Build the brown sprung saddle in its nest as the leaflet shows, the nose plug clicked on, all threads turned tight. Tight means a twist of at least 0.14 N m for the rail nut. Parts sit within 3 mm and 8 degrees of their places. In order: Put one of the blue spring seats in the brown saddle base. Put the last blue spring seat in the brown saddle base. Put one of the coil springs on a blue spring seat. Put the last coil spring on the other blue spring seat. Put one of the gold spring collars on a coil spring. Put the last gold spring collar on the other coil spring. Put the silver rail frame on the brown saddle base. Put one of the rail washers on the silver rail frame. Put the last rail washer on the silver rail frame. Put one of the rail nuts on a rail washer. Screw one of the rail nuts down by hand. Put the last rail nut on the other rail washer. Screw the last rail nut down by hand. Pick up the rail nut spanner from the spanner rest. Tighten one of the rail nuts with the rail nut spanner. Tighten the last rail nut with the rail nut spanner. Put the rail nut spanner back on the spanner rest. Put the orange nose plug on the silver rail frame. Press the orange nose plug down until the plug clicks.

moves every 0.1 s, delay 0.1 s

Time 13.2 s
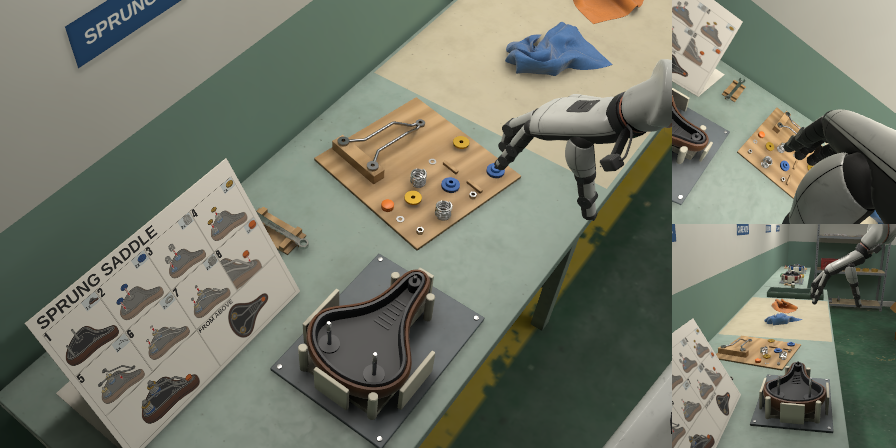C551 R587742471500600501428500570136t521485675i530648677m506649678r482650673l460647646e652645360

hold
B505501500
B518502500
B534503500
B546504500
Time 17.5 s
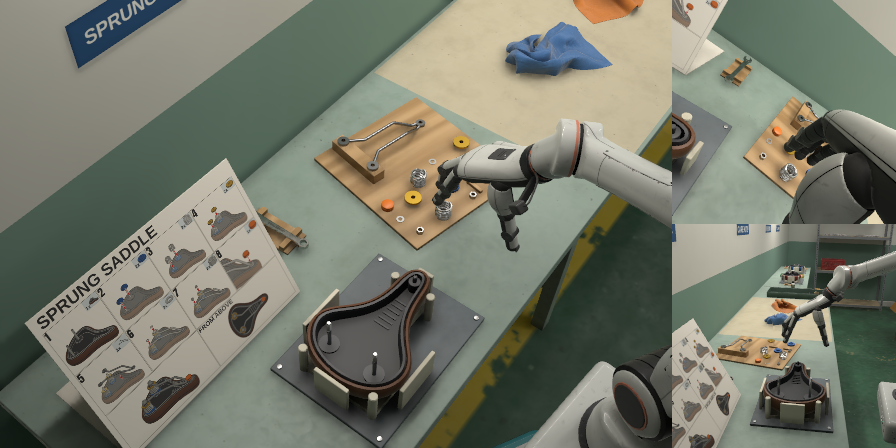C551 R566784487500600501428500570136t521484675i530648677m506649678r482650673l460647646e631687377

Ri498500500m500486500r500495501
Ri495500500m500451489r500467498l502482507
Ri493500499m502423457r502420471l506440504
Ri494500499m503434436r503418436l510413471
Rm503467449r503451429l508434436
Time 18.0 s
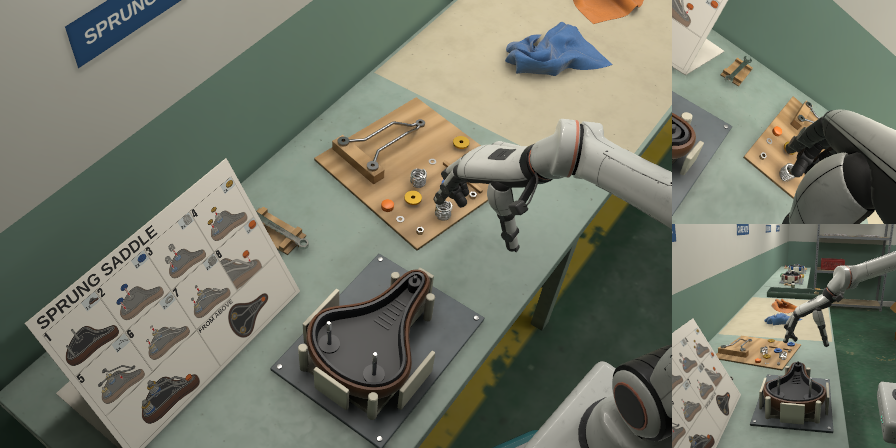C551 R566784487500600501428500570108t521485675i524648676m506579649r484585657l464601654e631687377

Rm501492476r501488454l503473441
Rm500498491r501500483l500499469
Rm500500493r500501495l501500494
Ri500498501r500500498l501501496
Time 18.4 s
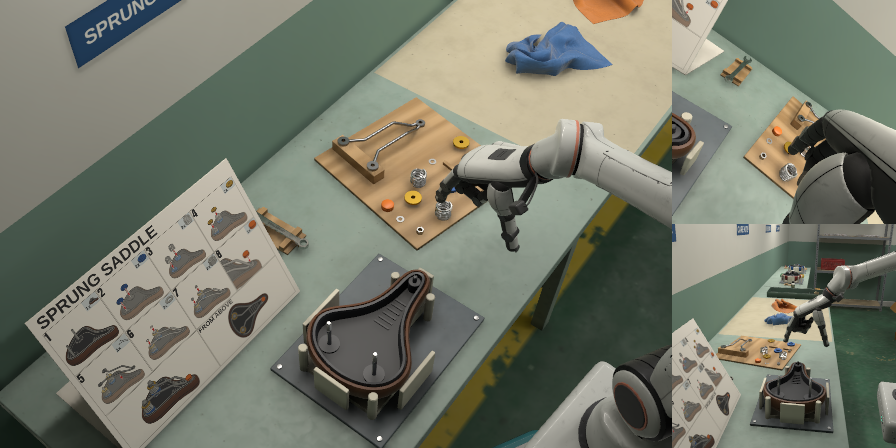C551 R566784487500600501428500570099t521484675i522648676m508562610r485557596l469555589e631687376

R500500501t500506501i500487502r500500499
R501500503t500511501i500481502
R502501506t500512501
R503501508500501500500t500513500i500489500
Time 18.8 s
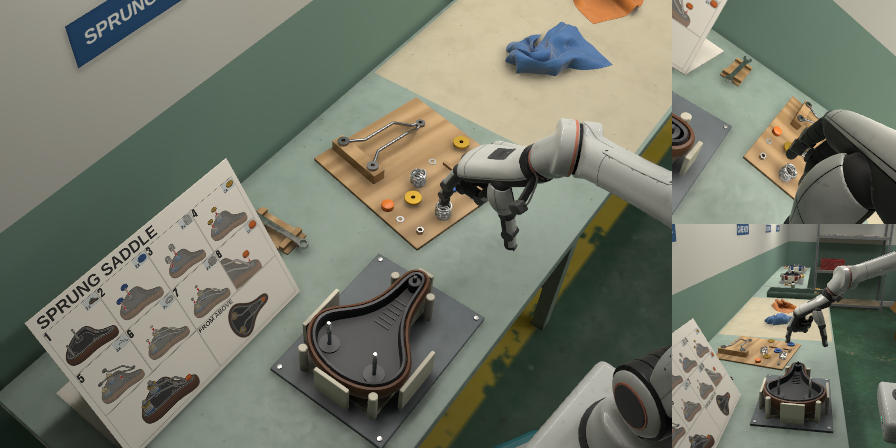C551 R566784488500600501428500570086t522491676i522635678m508562605r486557594l470556585e631687377

R504502509t500512500i500488500
R504502511500502500500t500512500i500488500
R505502514500504501500t500513500i500488498
R506502517499505501500t500512500i500488489
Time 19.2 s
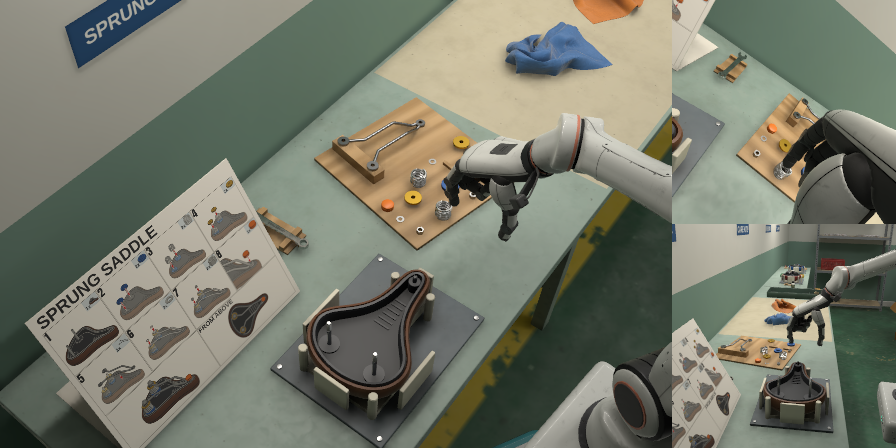C551 R568785493500600500430500572060t522508677i522617678m508562605r486557594l470556585e628686381

R507503518499506500500t500510499i501488482
R507503520500507500500t500509494i502489482
R507503520500507501500t500510486i502490490
R507503520500508501500t501509483i502490496
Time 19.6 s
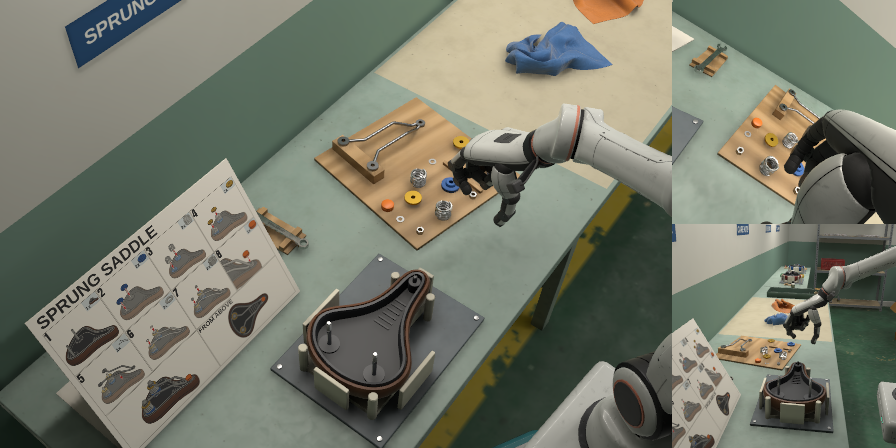C551 R571786501499600499437500578037t522523673i523600658m508562605r486557594l470556585e626685388

R508503521500508501500t500504490i501494499
R508503520500507501500t501506491i500495500
R508503520500507500500t502510495i500495500
R507503520500508500500t502510496
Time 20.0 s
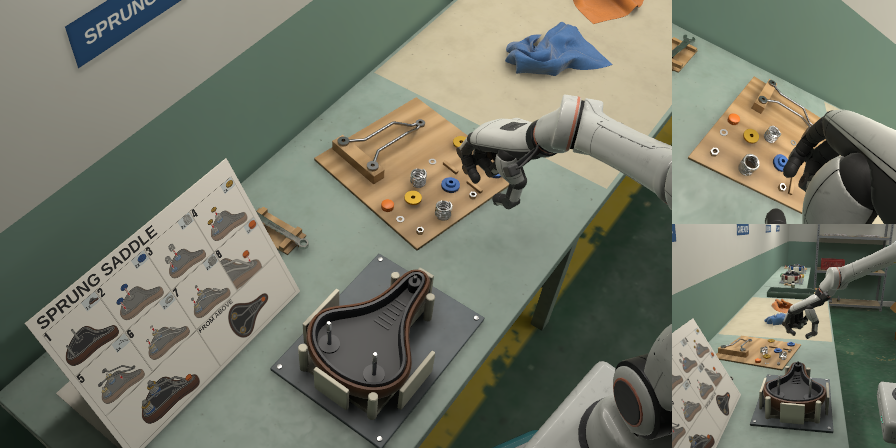C551 R574788510497600498447500585023t523532657i525592657m508562605r486557594l470556585e624685394

R507503521500508501500t501508499
R508503520501507501500t500503500
R508503521501507501500t500502500
R508503520500507501500t500502500
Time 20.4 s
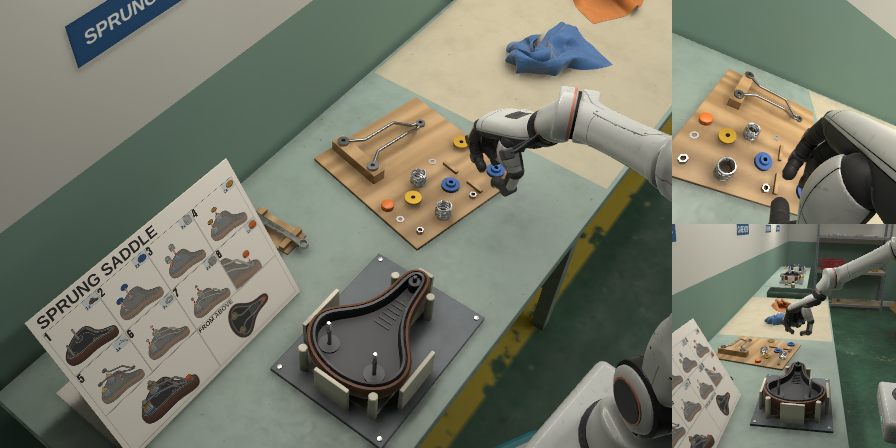C551 R577789519495600497457500590012t524542655i525589657m508562605r486557594l470556585e622685401

R508503520500508500500t500499500
R507503520500508500500t500502499i500496499m500500499r500500498l500500498
R507503520501507501500t500502500i500499500m500500501r500501500l501500500
R508503520501507501500t500503499i500498499m501500500r500500499l500500499
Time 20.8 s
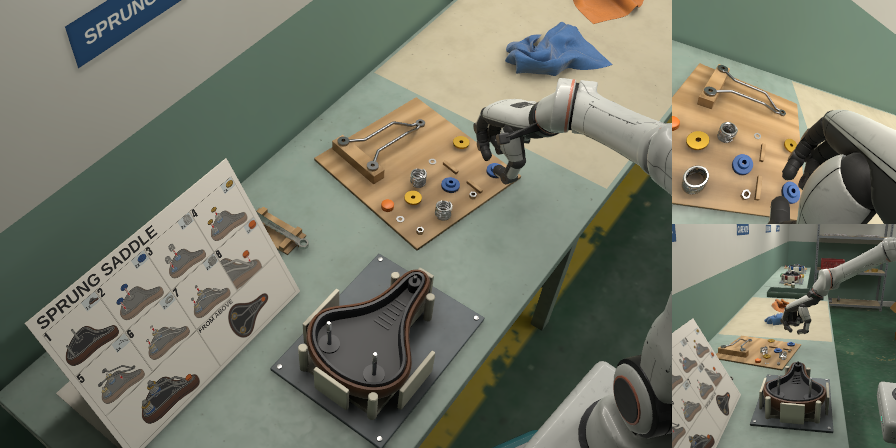C551 R580791528493600497467501594010t524543654i525588656m508561604r486557593l470556584e621686408

R507503519500506501500t500501500i500501500m500501501r500500501l500500501
R506503518500504500500
R506503515
R505502513
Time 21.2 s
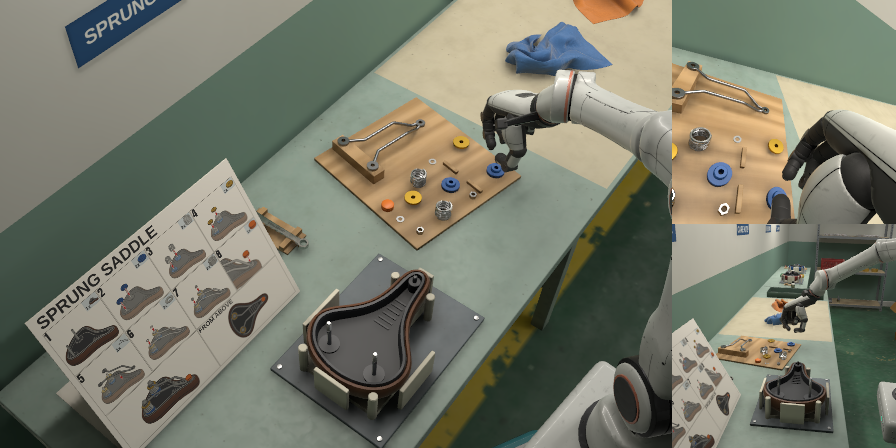C551 R583793537492600497474501597009t524545654i525589656m509562605r486557594l469556585e620688415

R504502511
R504502509
R503502507
R502502504
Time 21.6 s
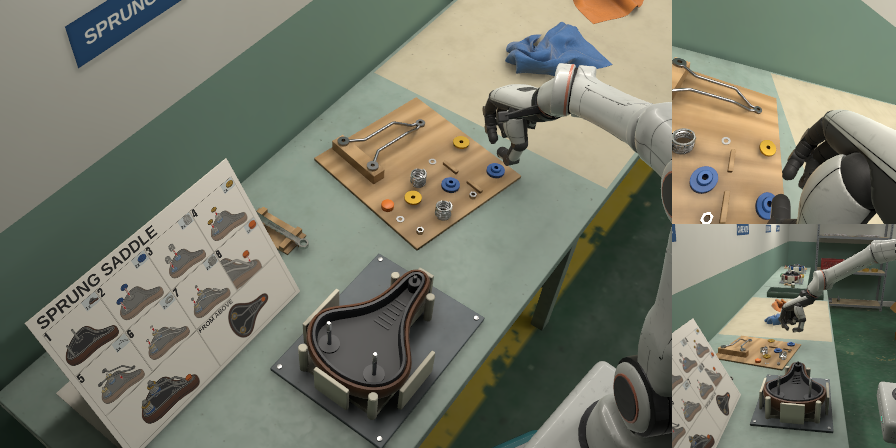C551 R585794542492600497474501597009t524545654i525589656m509562605r486557594l469556585e619689419

R501502501
hold
hold
hold
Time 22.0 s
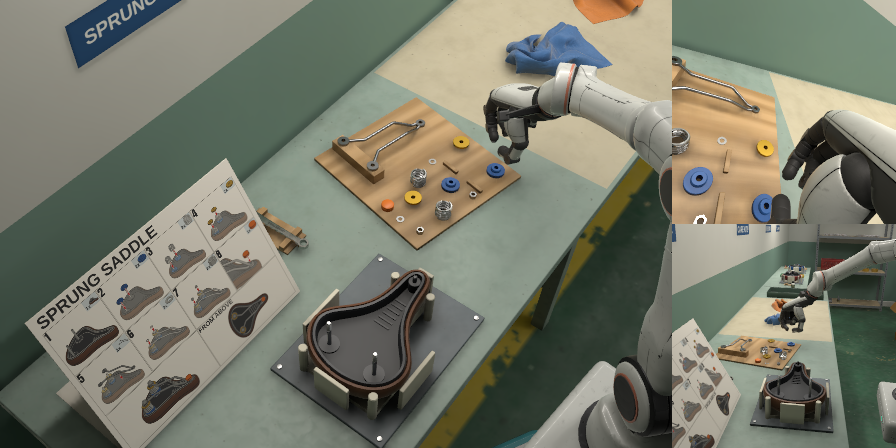C551 R585795542492600497474501597009t524545654i525589656m509562605r486557594l469556585e619689420

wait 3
R500498499
hold
hold
R501500499
R501504498
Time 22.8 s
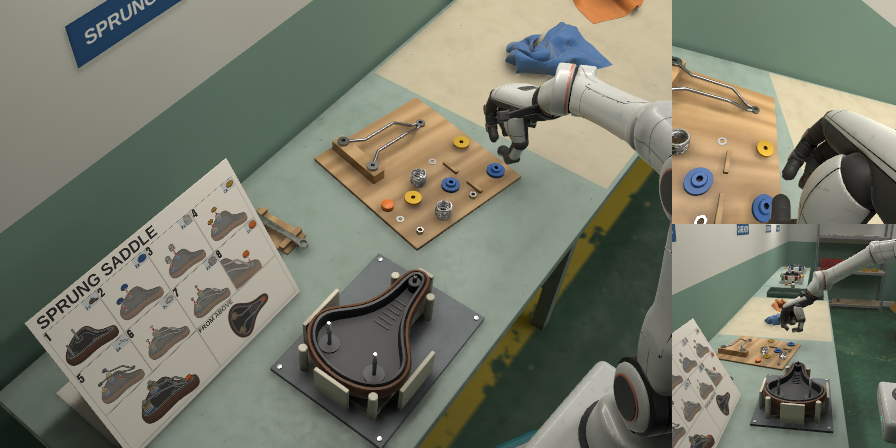C551 R585794542492600497474501597009t524545654i525589656m509562605r486557594l469556585e619689419

R501509498
R501515498
R501520497
R500520498501501500500
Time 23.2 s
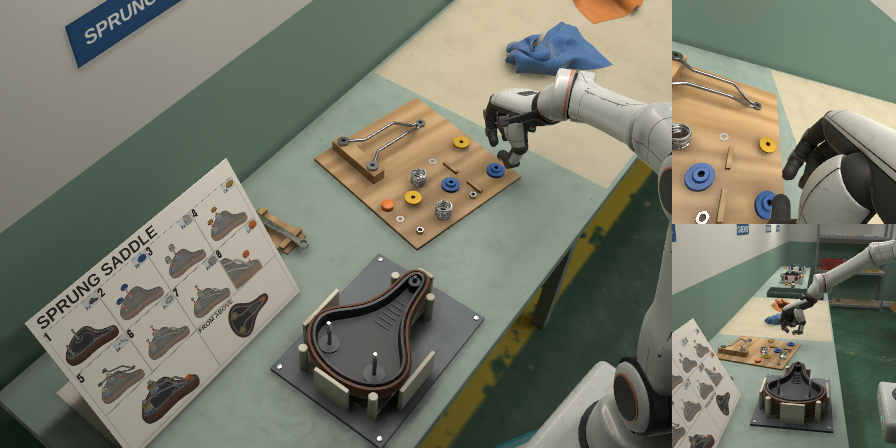C551 R586798542492600497474501597009t524545654i525589656m509562605r486557594l469556585e619689421

R500518498
R500513499
R501509499
hold
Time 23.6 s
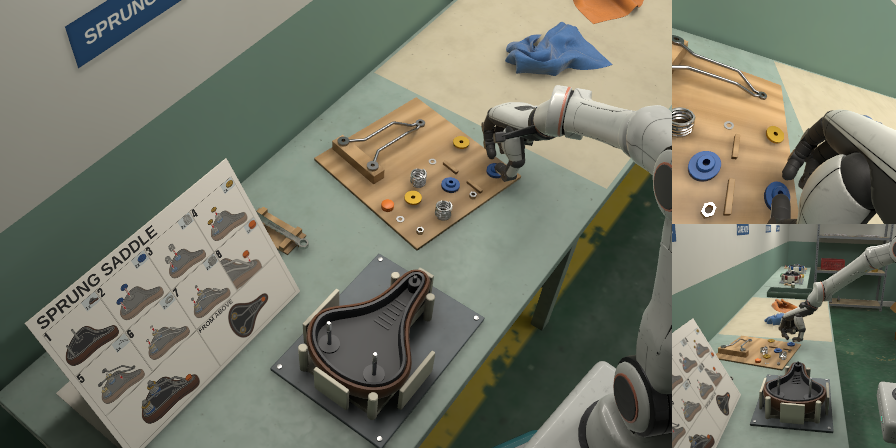C551 R586807541493600498475500597009t524545654i525589656m509562605r486557594l469556585e619691424

R500500499
R500499499
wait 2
R500500500
R500502500
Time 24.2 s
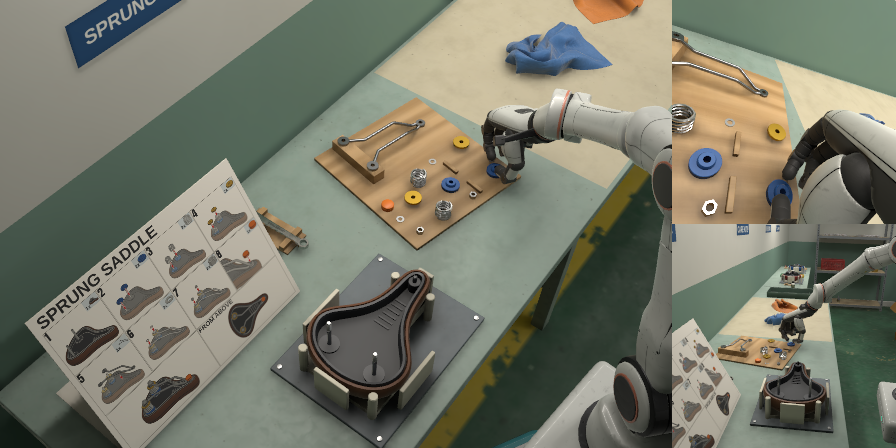C551 R586808541493600498475500597009t524545654i525589656m509562605r486557594l469556585e619691424

R500503499
R500503499
R500503499
R500503499
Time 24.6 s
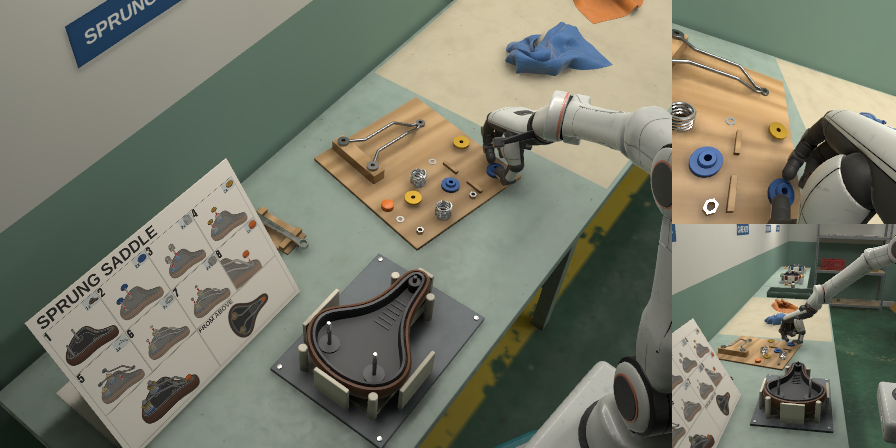C551 R586809541493600498475500597009t524545654i525589656m509562605r486557594l469556585e618691425

R500502499
R500502500
R500503499
R500499499
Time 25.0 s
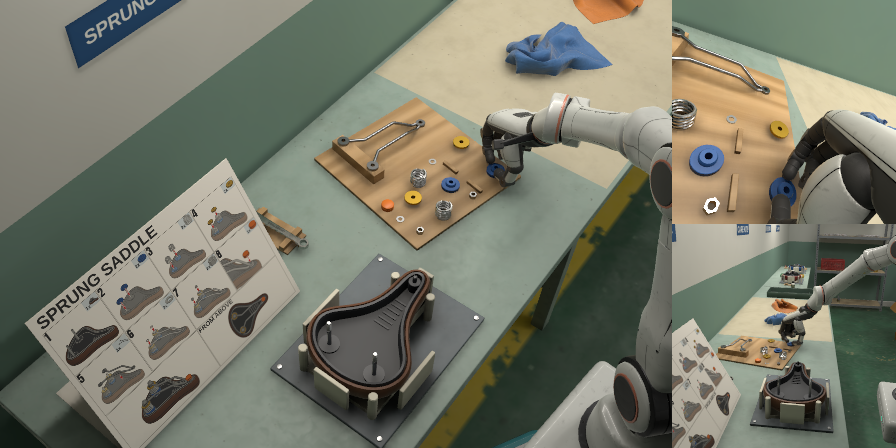C551 R586810541493600498475500597009t524545654i525588656m509562605r486557594l469556585e618691425

hold
hold
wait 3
R502499499i499499501
R502498499
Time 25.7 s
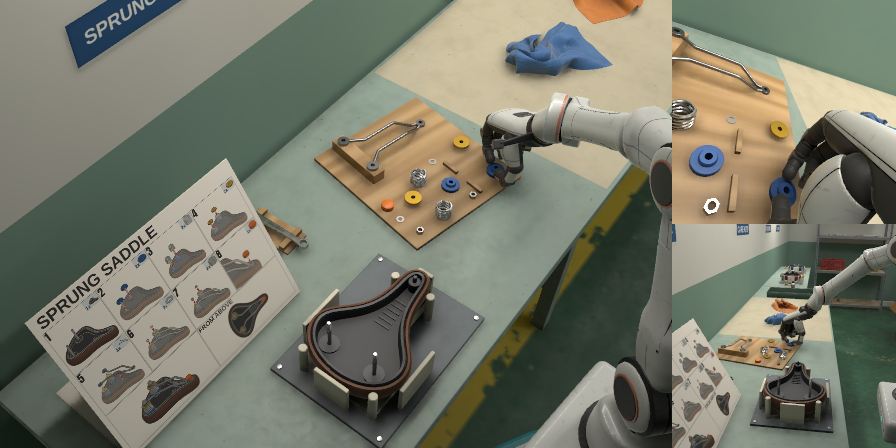C551 R586810541493600498475500597009t524545654i525589656m509562605r486557594l469556585e618691425

R502498500
hold
hold
R500499499i500499499
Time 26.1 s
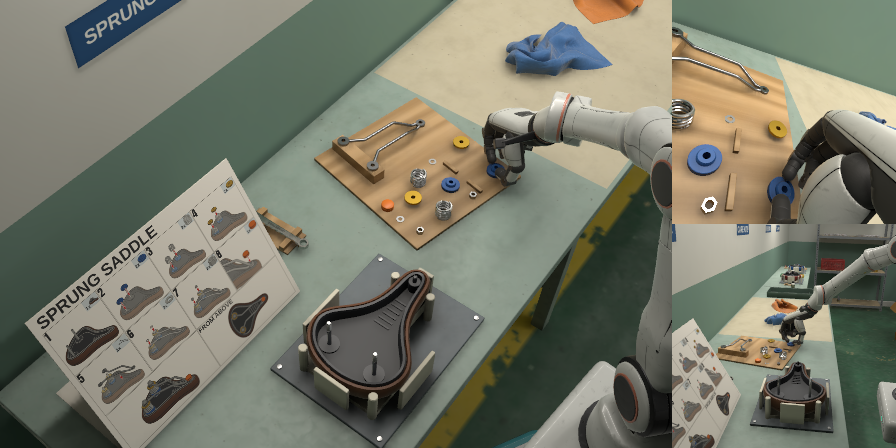C551 R586810541493600498475500597009t524545654i525589657m509562605r486557594l469556585e619691425

Rt500502500i500496499
Rt500505500i501494499
hold
Ri501495500
Rt500499499i500499499
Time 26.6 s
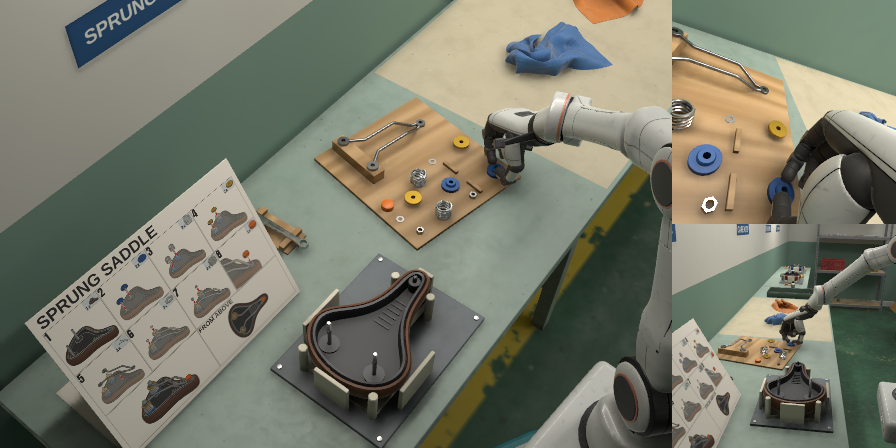C551 R586810541493600498475500597004t524548655i525585657m509562605r486557594l469556585e619691425

Rt500501499i500497498m500500497r500500497l501500498
Rt501503498i501496497m500500495r500500496l501501496
Rr500500496
Rt501505499m500500495r500500496l501501496
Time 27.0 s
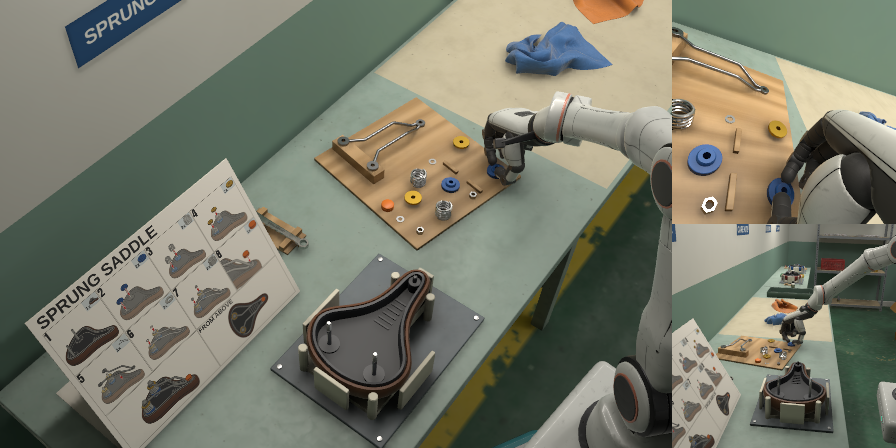C551 R586810541493600498475500597005t524547654i526584656m509562601r486557590l470556582e619691425

Ri500496499m500500496r500500496l501501497
Rm500500496r500501496l501501497
R500498499m500500496r500501496l500501497
R500492499t500504498i501495498m500500496r500501496l500500497
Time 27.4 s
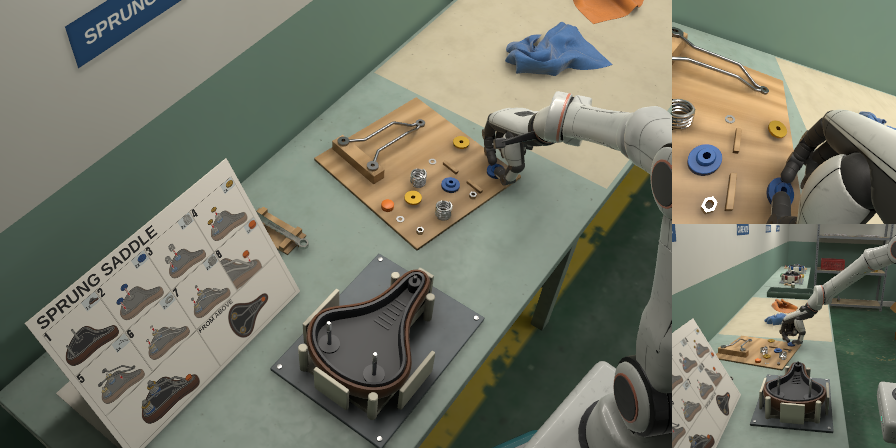C551 R586810541493600498475500597004t525548655i525584657m509562596r486558586l470558578e619691425

R500483499m500500496r499501496l500501497
R499471497500499500500m500501496r499501497l500501497
R496464492500498500500
R490464479500494500500m500502498r500502498l500501498
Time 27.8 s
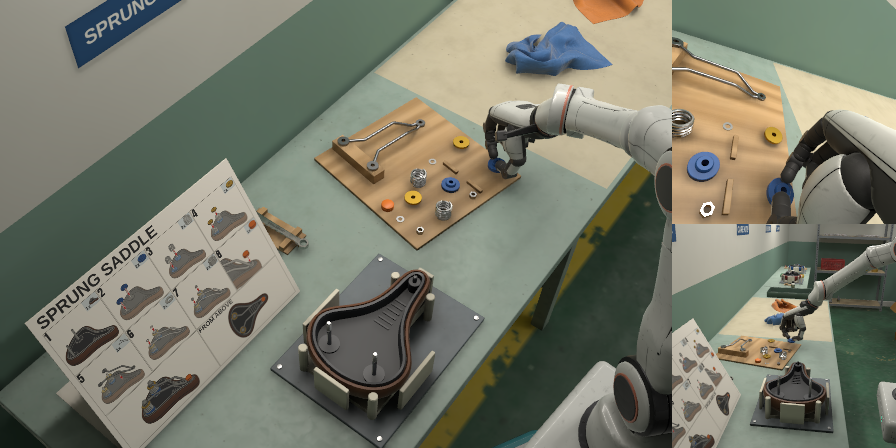C551 R586801541492600498474500597005t525547655i526584657m509563591r486558581l469559574e619689419

R483469466499490500500
R479478458499486500500
R477487457499482500500
R477492457499480501500
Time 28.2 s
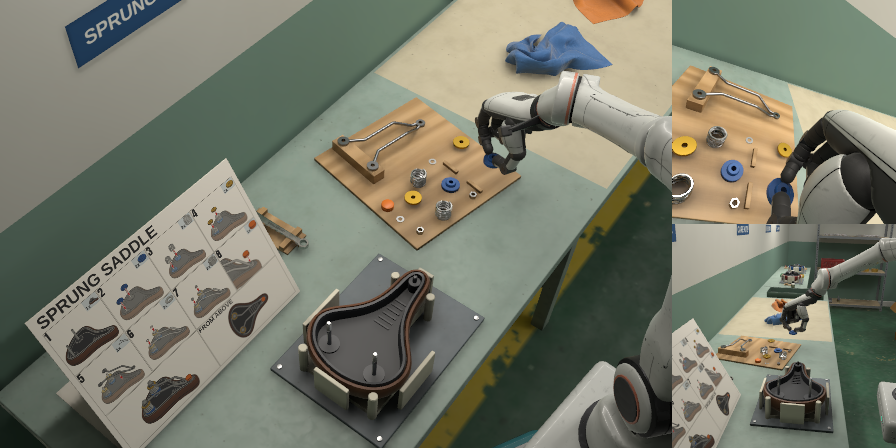C551 R579790528493600498462499592005t525547655i526584657m509564589r486560580l469560572e621686407

R478493458499481501500
R477493457499481501500
R477492457498481501500
R478492458498480501500
